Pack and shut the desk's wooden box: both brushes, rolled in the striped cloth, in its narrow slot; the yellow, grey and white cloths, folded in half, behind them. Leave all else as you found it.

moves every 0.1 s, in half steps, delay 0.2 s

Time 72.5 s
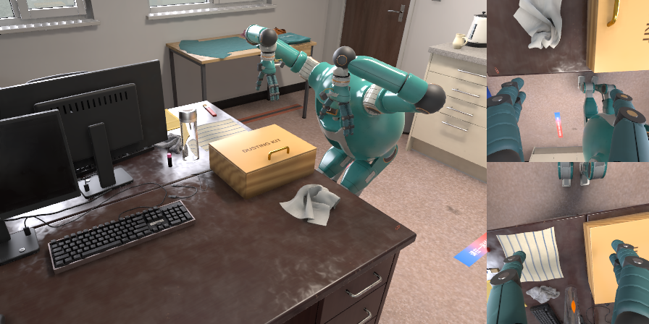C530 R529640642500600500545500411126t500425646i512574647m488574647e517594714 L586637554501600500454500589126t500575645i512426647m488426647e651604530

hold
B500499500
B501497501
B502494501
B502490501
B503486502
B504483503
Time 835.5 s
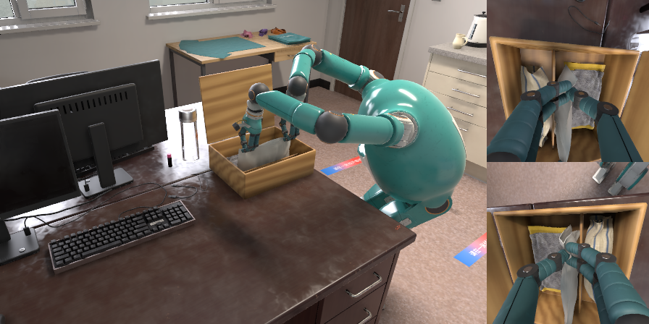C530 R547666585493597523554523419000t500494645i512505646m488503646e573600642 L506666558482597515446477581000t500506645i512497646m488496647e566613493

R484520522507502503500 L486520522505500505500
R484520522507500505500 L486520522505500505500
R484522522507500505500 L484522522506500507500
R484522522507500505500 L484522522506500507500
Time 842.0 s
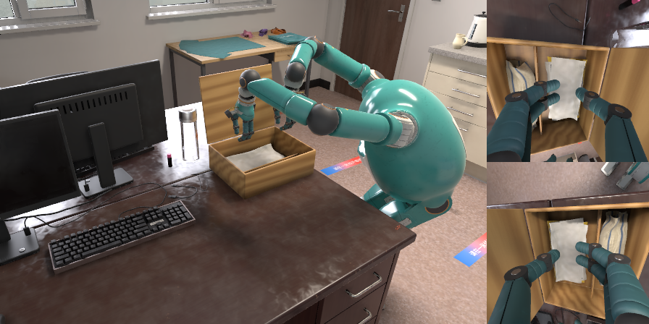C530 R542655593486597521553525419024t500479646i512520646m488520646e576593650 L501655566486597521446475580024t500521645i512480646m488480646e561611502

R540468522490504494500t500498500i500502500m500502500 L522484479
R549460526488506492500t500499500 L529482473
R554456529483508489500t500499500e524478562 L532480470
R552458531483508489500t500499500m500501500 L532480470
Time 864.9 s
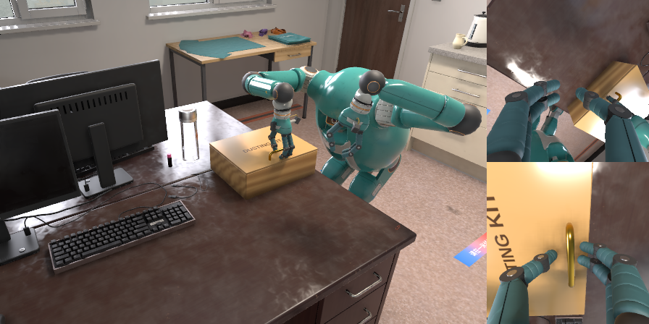C530 R537668557500600499555499417027t500478644i512523645m488520645e513624625 L580641512476597507406475525024t500521645i512480646m488480646e665610502

hold
hold
hold
R500494500t500496501i500504501m500504501 Lt500501500i500499500m500499500
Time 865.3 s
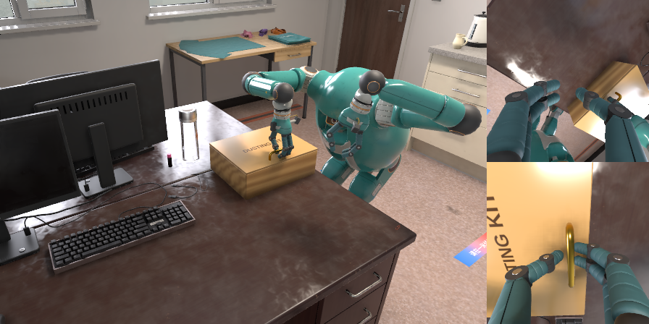C530 R537668557500600499555499416021t500480644i512519645m488519645e513624625 L580641512476597507406475525024t500521645i512480646m488480646e665610502

R500484500t500495500i500504500m500505500 Lt500503500i500497500m500497500
R500472500t500497500m500503500
R500462500t500497500i500503500m500503500e508468500 Lt500504500i500496500m500496500
R500456500t500499500e510460498 Lt500504500m500496500
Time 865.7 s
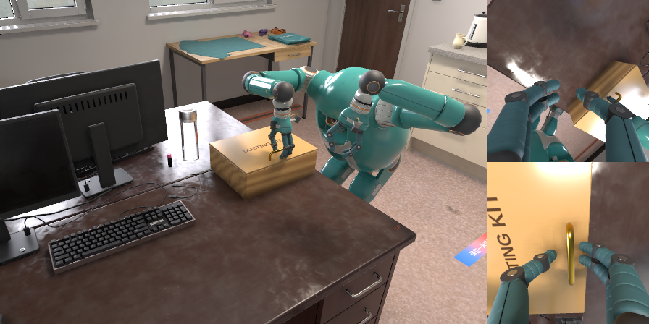C530 R537666557500600500555499416035t500473646i512525647m488525647e513623625 L580641512476597507406475525026t500522645i512479646m488479646e665610502

R500454500t500497500i500503500m500503500e510460500 Lt500504500i500496500m500496500
R506456507502500502500e509464504 Lt500504500i500496500m500496500
R511452514t500496500i500504500m500504500e508458508 Lt500504500i500496500m500496500
R521458522e504462516 Lt500504500i500496500m500496500
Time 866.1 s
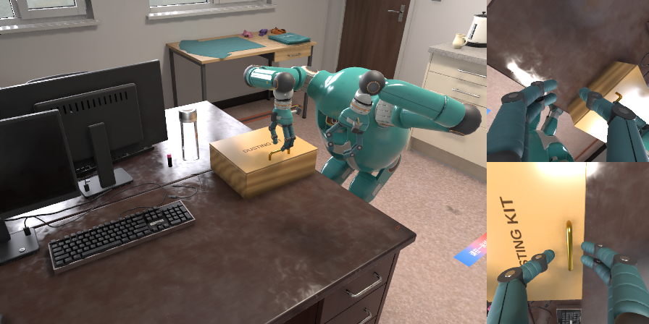C530 R537657557500600500555499417041t500471645i512528647m488528647e515616625 L581641512476597507406475525034t500526645i512475647m488475646e665610502

R527460529t500496500i500504500m500504500e503456522 Lt500504500i500496500m500496500
R530464532e501460524 Lt500504500i500496500m500496500
R532466534t500496500i500504500m500504500e501470520 Lt500504500i500496500m500496500
R530472534e500478516 Lt500505500i500495500m500495500
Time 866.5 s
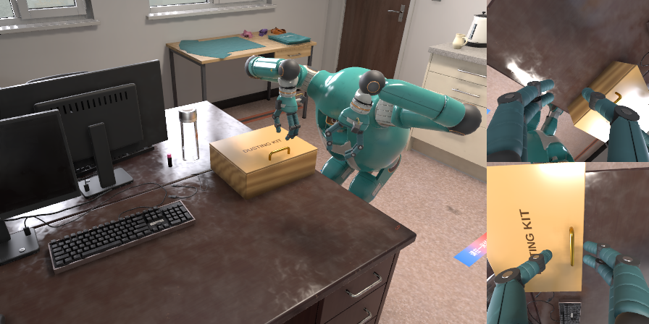C530 R541647561500600500555500417048t500467645i512532647m488532647e516607628 L580641512476597507406475525044t500531645i512470647m488470647e665610502

R528476533t500496500i500504500m500504500
R528476535i500504500m500504500 Lt500505500i500495500m500495500
R531478536t500496500i500504500m500504500 Li500496500
R528484535i500503500m500503500 Lt500504500i500495500m500496500
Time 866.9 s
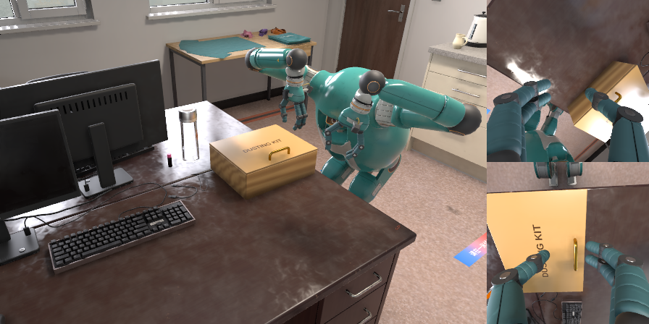C530 R548641569499600500555500417056t500463645i512536647m488536647e516601632 L580641512476597507406475525054t500536645i512466647m488465647e665610502

R523488530500500498500t500497500i500503500m500503500 Lt500504500i500496500m500496500
R516492523
R512494516
R506498509
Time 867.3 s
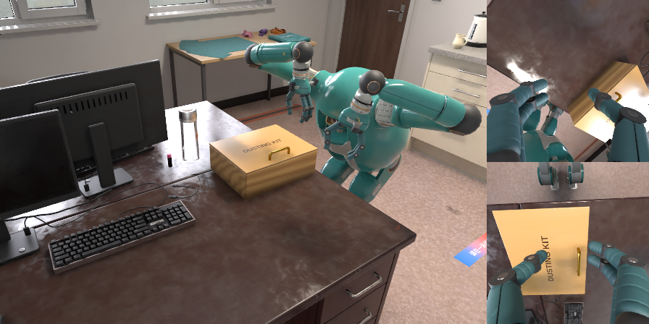C530 R554637576500600500555500417063t500459645i512540647m488539647e515599636 L580641512476597507406475525063t500540645i512461647m488461647e665609502

hold
hold
hold
hold
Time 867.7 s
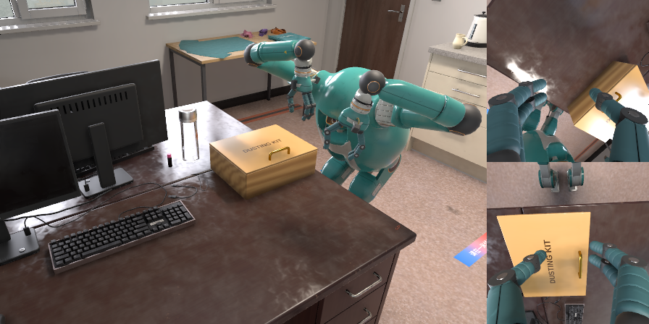C530 R556636579500600500555500417065t500458645i512541647m488541647e515598637 L580641512476597507406475525066t500542645i512460647m488459647e665610502

hold
hold
hold
hold
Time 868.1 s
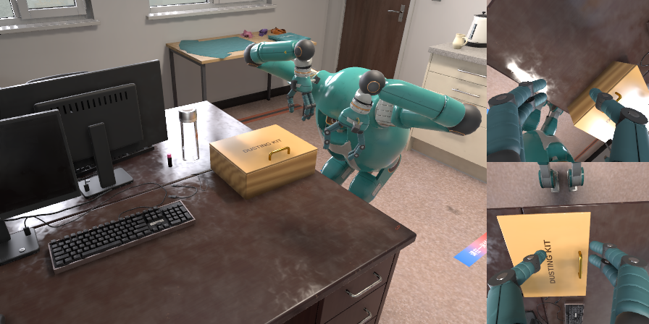C530 R556636579500600500555500417066t500458645i512541647m488541647e515598637 L580641512476597507406475525066t500542645i512460647m488459647e665609502

hold
hold
hold
hold
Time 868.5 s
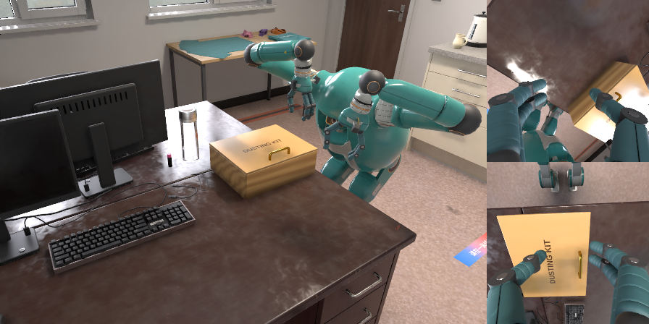C530 R556637579500600500555500417066t500458645i512541647m488541647e515598637 L580641512476597507406475525066t500542645i512460647m488459647e665609502

done
